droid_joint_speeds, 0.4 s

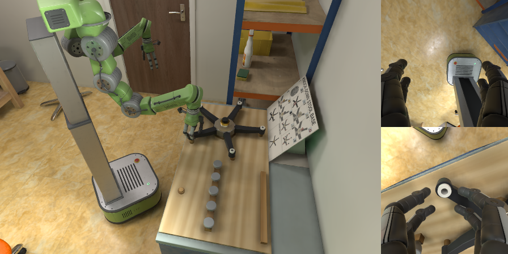R joints 36 -4 23 94 118 150 53, 384 -417 82, 0 0 -100, 87 50 0, 47, tips 18 -31 147, 18 32 146, -18 26 145, -18 -26 145. L joints 13 -32 77 65 124 143 -159, 427 275 142, 0 0 -100, 0 -100 0, 126, tips 18 74 147, 18 -74 147, -18 -74 147, -18 74 147. Torso joints 822. Base. Camera -41 -1202 991, 33 64 -70, 88 -48 -2

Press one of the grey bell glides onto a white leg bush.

[0.00, 0.00, 0.00, 0.00, 0.00, 0.00, 0.00, 0.54, 0.000, 0.000, 0.000, 0.000, -0.005, 0.000, 0.000, 0.005, 0.001, 0.000, -0.002, 0.001, 0.00, 0.00, 0.00, 0.00, 0.00, 0.00, 0.00, 0.00, 0.000, 0.000, 0.000, 0.000, 0.000, 0.000, 0.000, 0.000, 0.000, 0.000, 0.000, 0.000, 0.000, 0.000, 0.000, 0.000]
